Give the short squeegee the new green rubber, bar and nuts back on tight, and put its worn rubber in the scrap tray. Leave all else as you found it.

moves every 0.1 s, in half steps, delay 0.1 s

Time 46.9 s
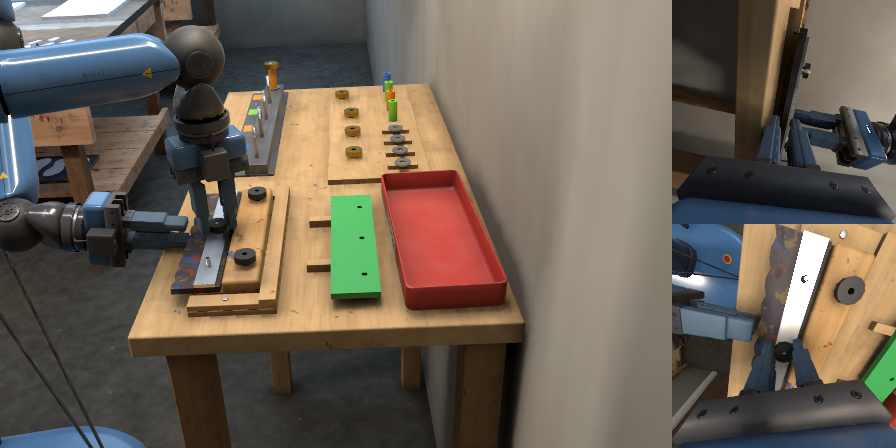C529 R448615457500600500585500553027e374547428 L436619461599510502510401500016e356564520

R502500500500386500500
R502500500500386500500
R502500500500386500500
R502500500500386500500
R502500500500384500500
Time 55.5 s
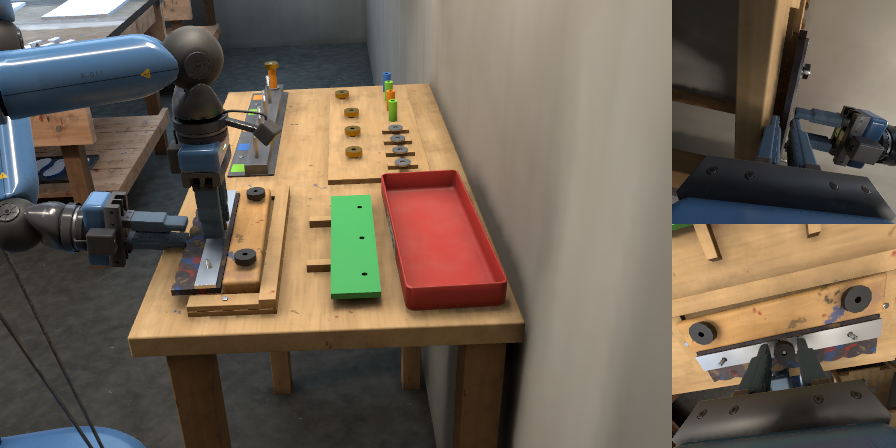C529 R448615457500600500499500400035e374548427 L436619461599510502510401500016e356564520

R500498500
hold
hold
hold
hold
hold
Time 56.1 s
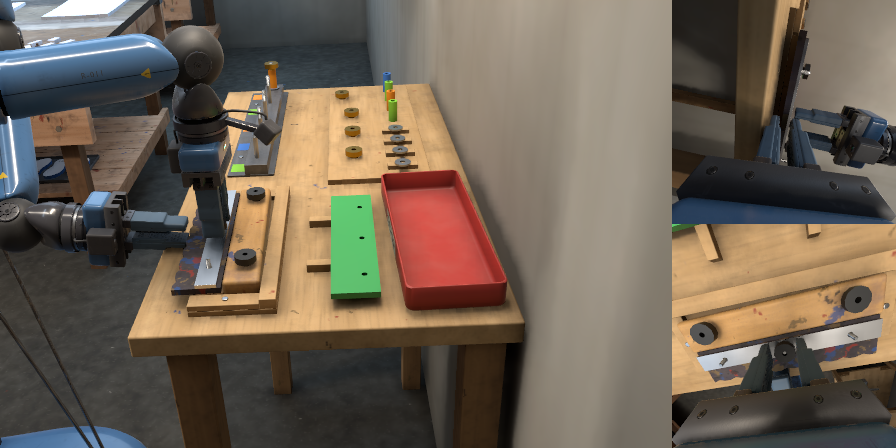C529 R448615457500600500499500400035e374548427 L436619461599510502510401500016e356564520

R500500500500536500500
R500500500500574500500
R500498500500594500500
R500498500500606502500
R500500500500614502500
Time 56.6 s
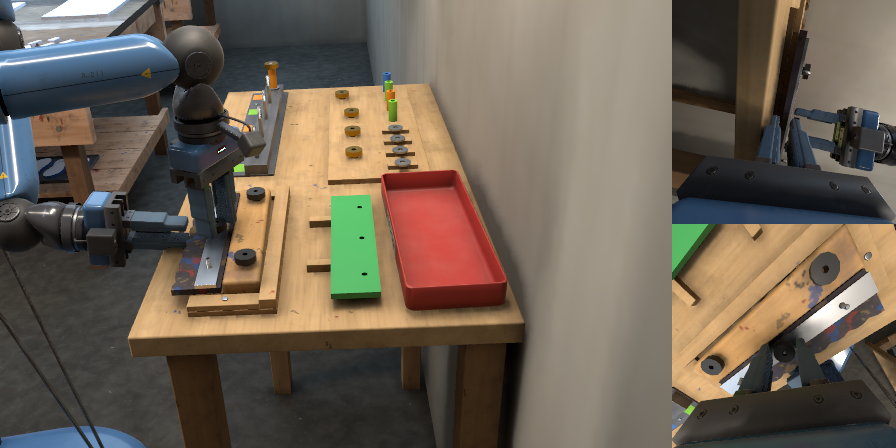C529 R448615457500600500444500417035e374548427 L436619461599510502510401500016e356564520

R500500500500614500500
R498498500500614500500
R498498500500616500500
R500500500500616500500
R500500500500614500500
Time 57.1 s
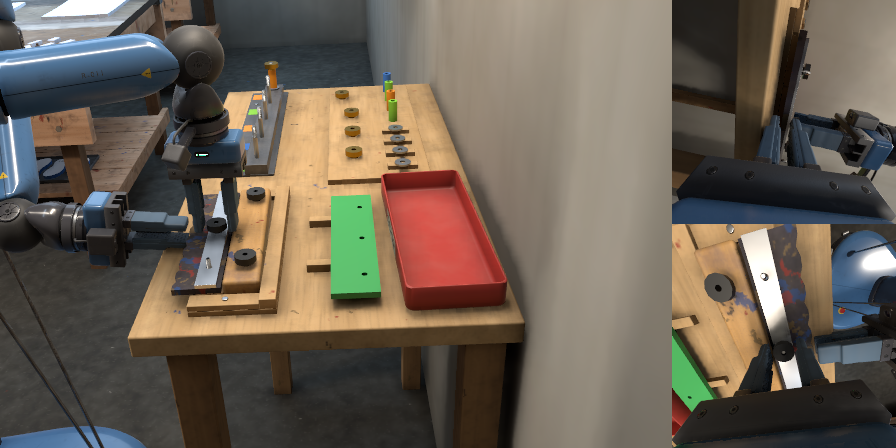C529 R448615457500600500401500513035e374548427 L436619461599510502510401500016e356564520

R500500500500614500500
R500500500500614502500
R500498500500614502500
R500498498500616500500
R498500498500616500500
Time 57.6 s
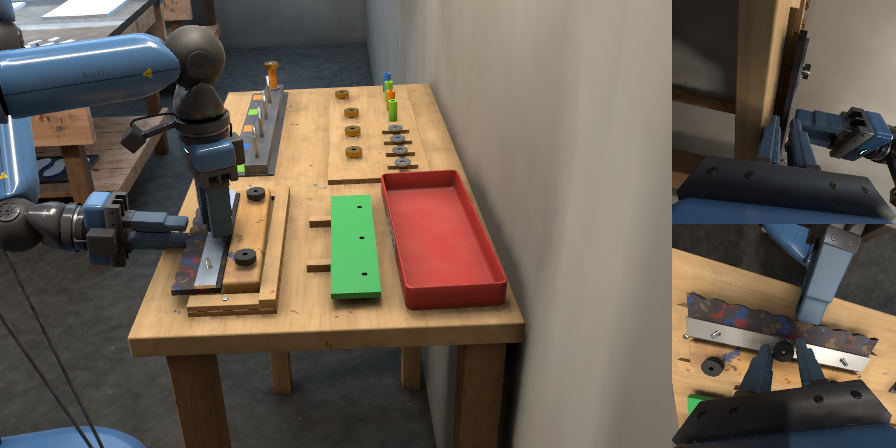C529 R448615457500600500466500594035e374547427 L436619461599510502510401500016e356564520

R498500500500614500500
R500498500500614500500
R500500500500614502500
R500500500500614502500
R500498500500614500500
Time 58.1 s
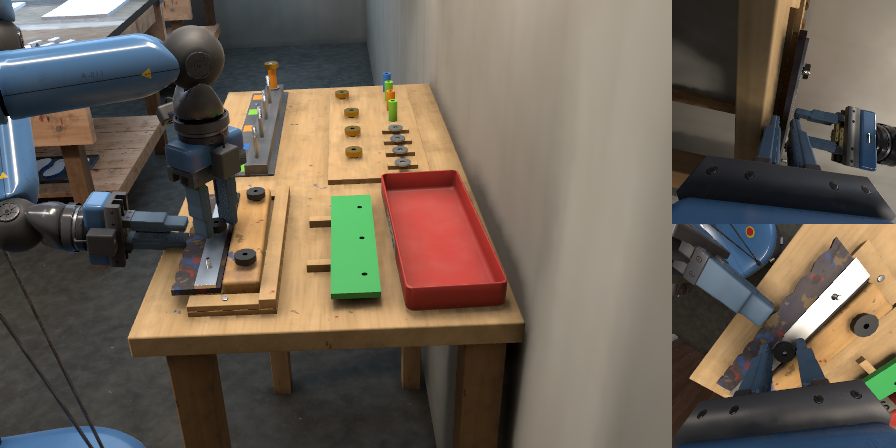C529 R448615457499600500569500572035e374548427 L436619461599510502510401500016e356564520

R500498500500614500500
R498500500500616500500
R500500500500614500500
R500500500500612500500
R500498500500602502500
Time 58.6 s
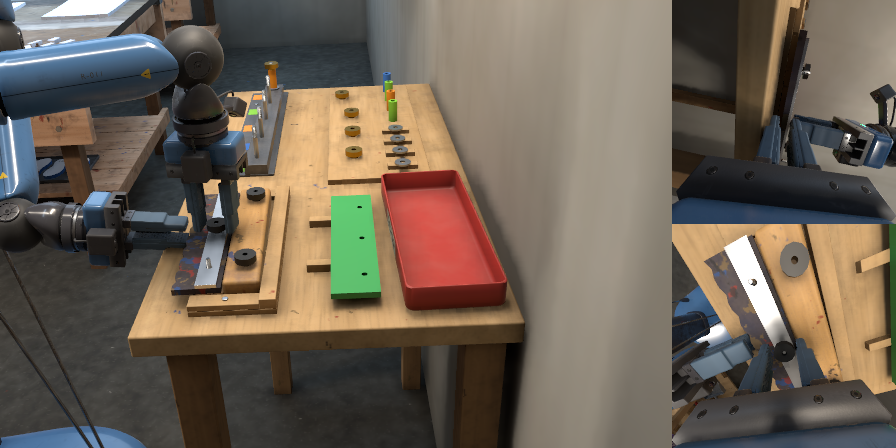C529 R448615457500600501596500472035e374548427 L436619461599510502510401500016e356564520

R500500500500584502465
R500500500498548500500
hold
R498498500500502500500
hold
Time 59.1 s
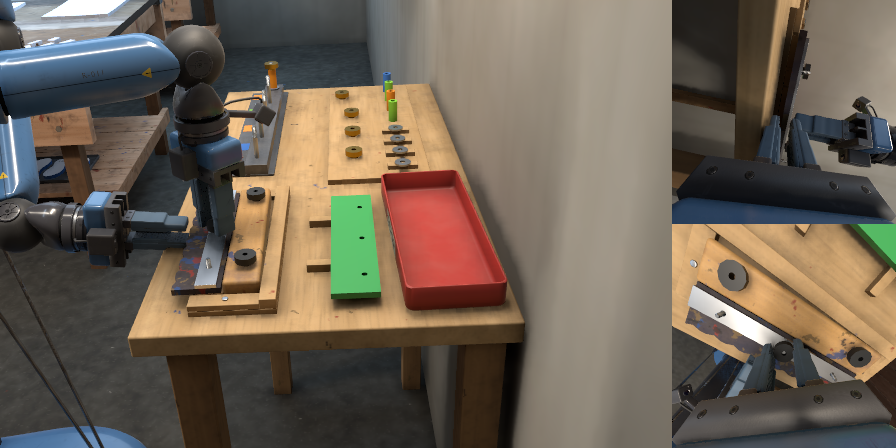C529 R448615457500600500570500429027e374548427 L436619461599510502510401500016e356564520

hold
R500498500500494500500
R500498500500464500500
R500498500502430500500
R500498500502406500500
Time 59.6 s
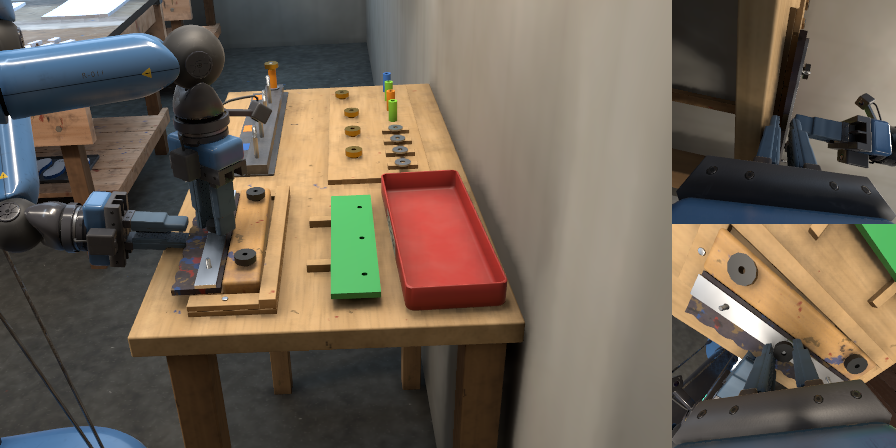C529 R448615457500600500582500443027e374548427 L436619461599510502510401500016e356564520

R500498500502392500500
R500500500502386500500
R500500500502386500500
R500500500500386500500
R500500500500386500500
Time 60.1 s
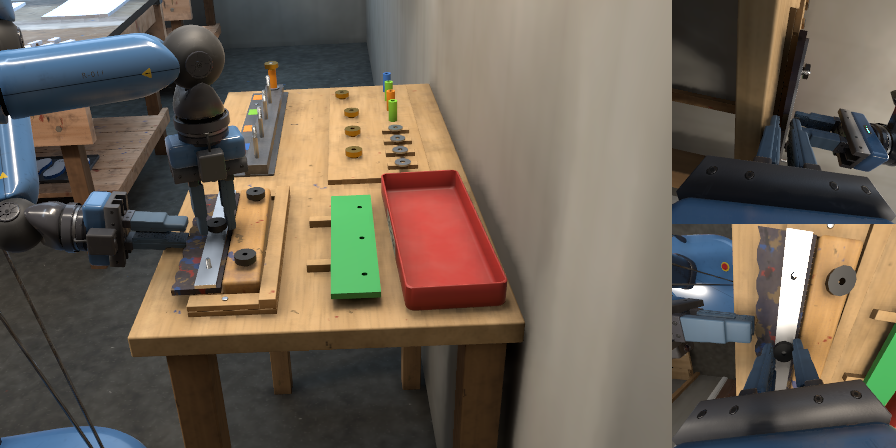C529 R448615457500600500591500542027e374548427 L436619461599510502510401500016e356564520

R500500500500384500500
R498500500502384500500
R498500500502386500500
R500500500502386500500
R500500500502386500500
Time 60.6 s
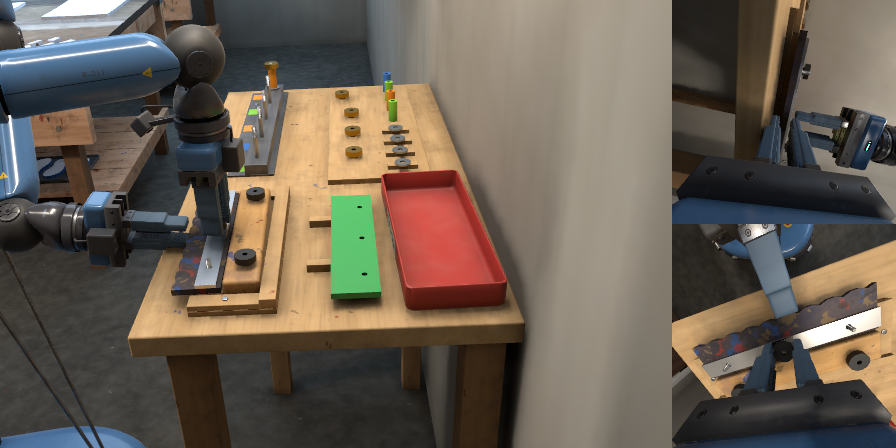C529 R448615457499600500503500600027e374548427 L436619461599510502510401500016e356564520

R500500500502386500500
R500500500502384500500
R500500500502384500500
R500500500502386500500
R500500500502386500500
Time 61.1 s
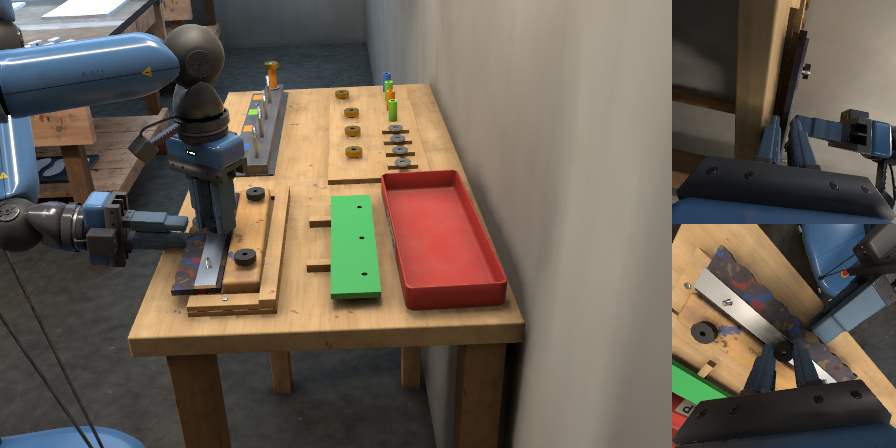C529 R448615457500600499412500547027e374548427 L436619461599510502510401500016e356564520

R500500500502384500500
R500500498502384500500
R500500498502386500500
R500500498500386500500
R500500500500386500500
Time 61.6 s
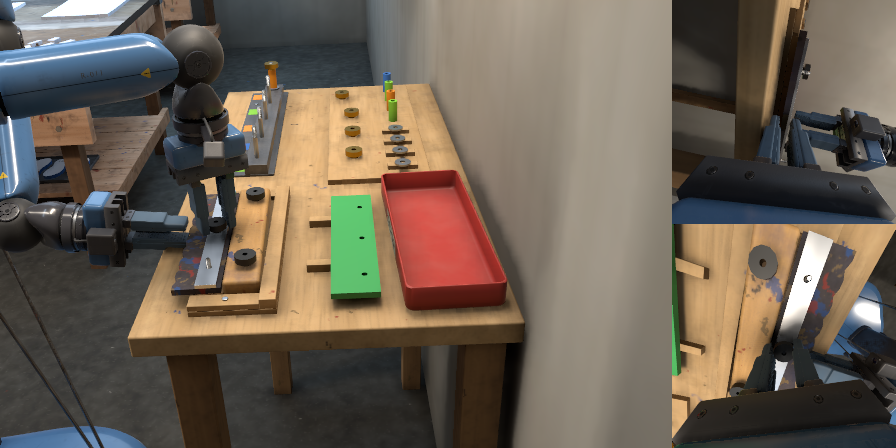C529 R448615457500600501418500443027e374548427 L436619461599510502510401500016e356564520

R500500500500388500500
R500500500500398500500
R500500500500416500510
R500500500500452500508
R500500500500484500500
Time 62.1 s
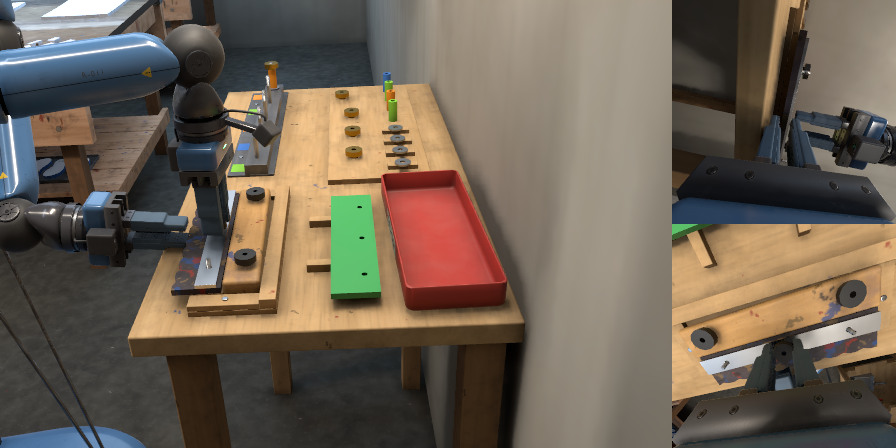C529 R448615457499600500495500400027e374548427 L436619461599510502510401500016e356564520

hold
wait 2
R500500500
hold
hold
R500498500500534500500
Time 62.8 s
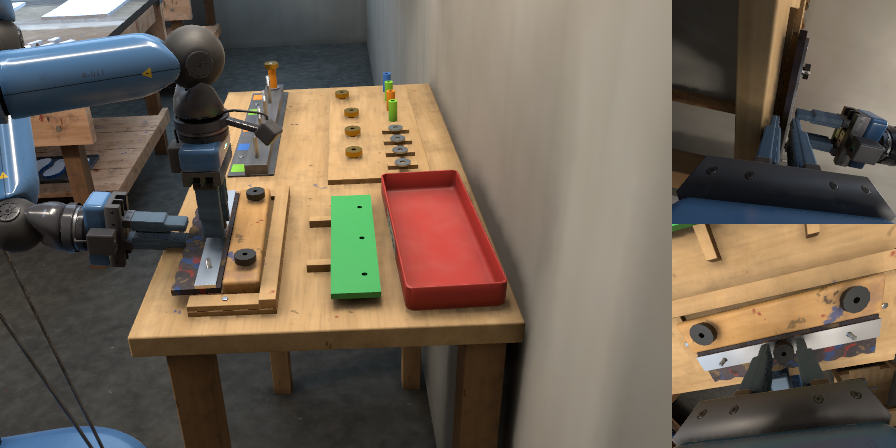C529 R448615457499600500498500400035e374548427 L436619461599510502510401500016e356564520

R500498500500572500500
R500500500500596500500
R498500500500608500500
R498500500500614500500
R500500500500616500500
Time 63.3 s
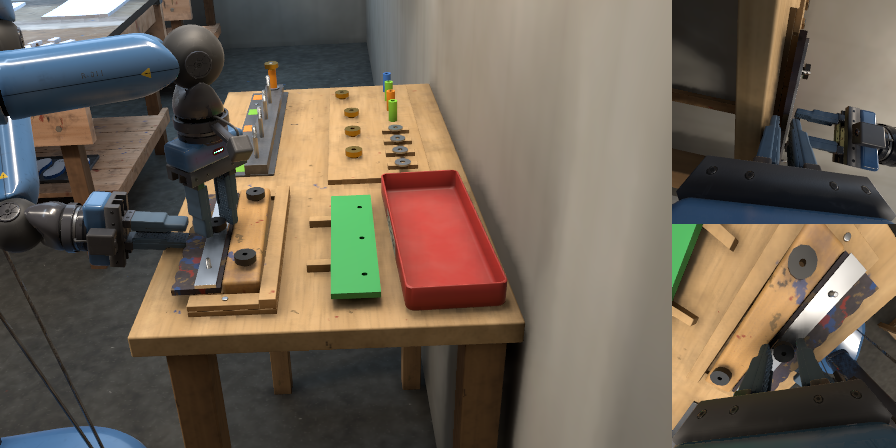C529 R448615457500600501427500431035e374548427 L436619461599510502510401500016e356564520

R500500500500614500500
R500498500500614500500
R500498500500614502500
R500500500500614502500
R500500500500614500500
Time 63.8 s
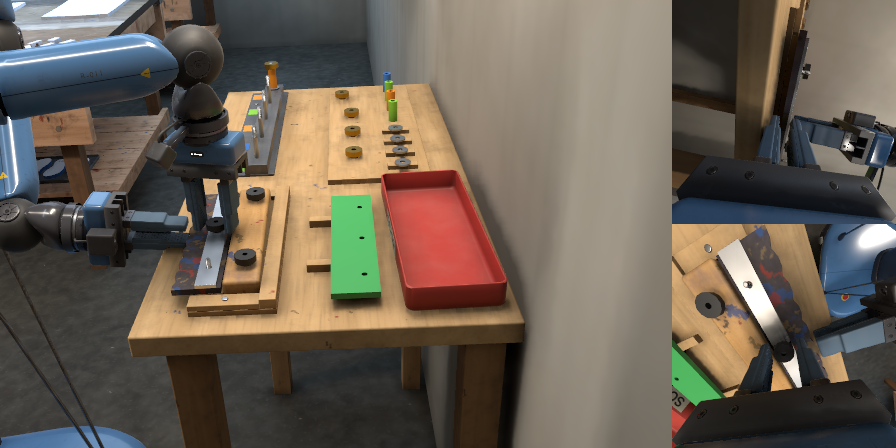C529 R448615457500600501406499534035e374548427 L436619461599510502510401500016e356564520

R500500500500616500500
R500498500500616500500
R500498500500614500500
R500500500500614502500
R500500500500614502500
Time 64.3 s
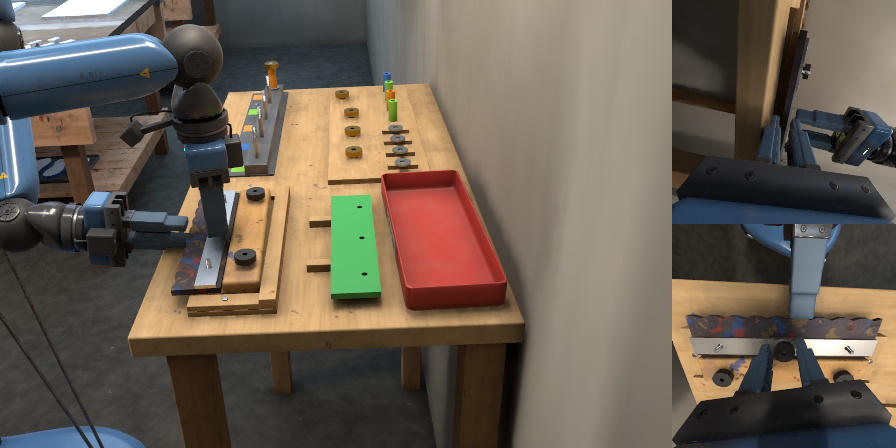C529 R448615457500600500488500599035e374548427 L436619461599510502510401500016e356564520

R500498500500614500500
R498500500500614500500
R498500500500614500500
R500498500500616500500
R500498500500616500500
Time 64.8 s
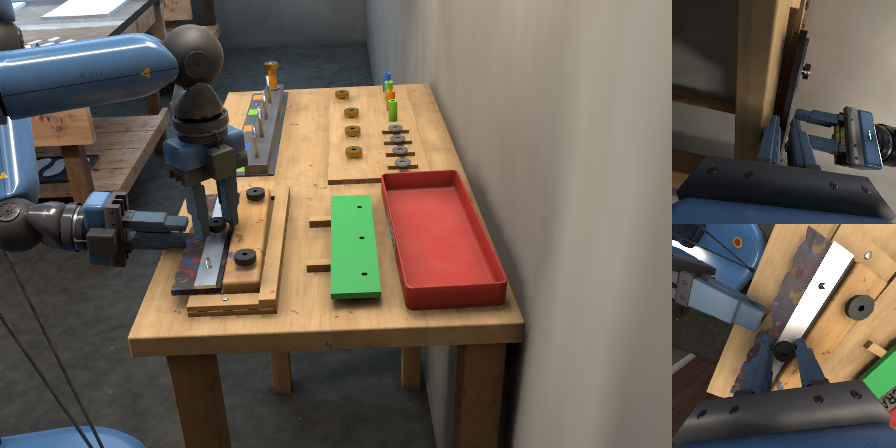C529 R448615457500600500583500556035e374548427 L436619461599510502510401500016e356564520

R500500500500614500500
R500500500500614500500
R500500500500612500500
R500498500500602500500
R500498500500584500465
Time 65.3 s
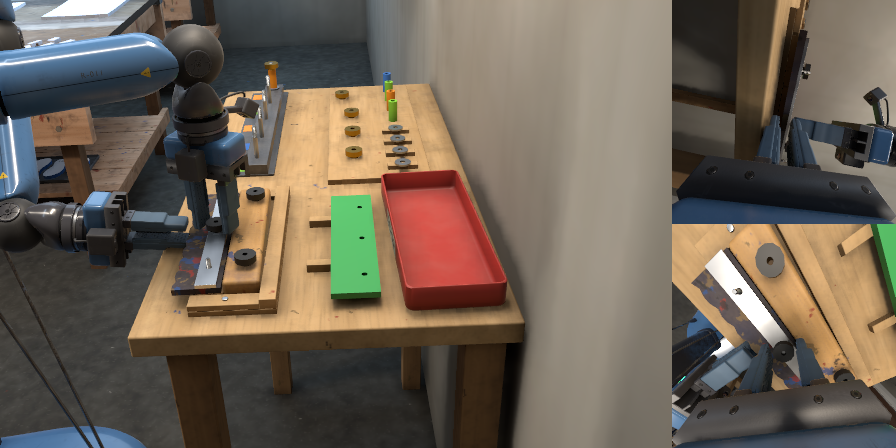C529 R448615457500600500588500453035e374548427 L436619461599510502510401500016e356564520

R500498500500548500500
R500500500
R500500500500502500500
hold
hold
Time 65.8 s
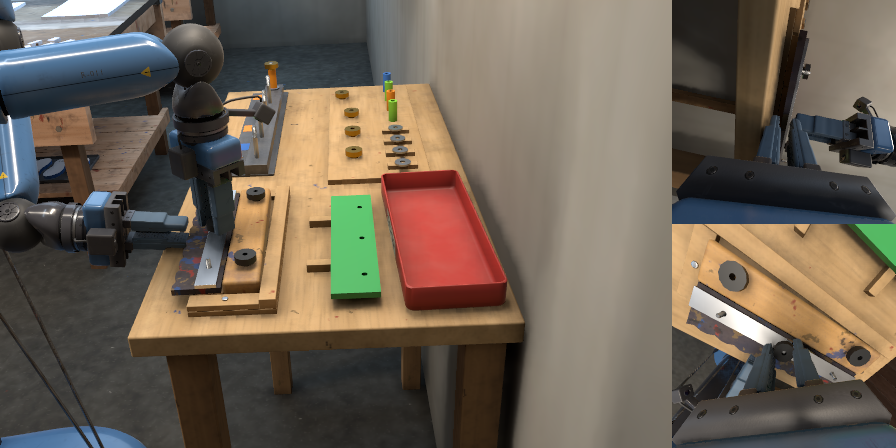C529 R448615457500600500570500428027e374548427 L436619461599510502510401500016e356564520

R500500500500494500500
R500500500500464500500
R500500500500430500500
R500500500500406500500
R500500500500392498500
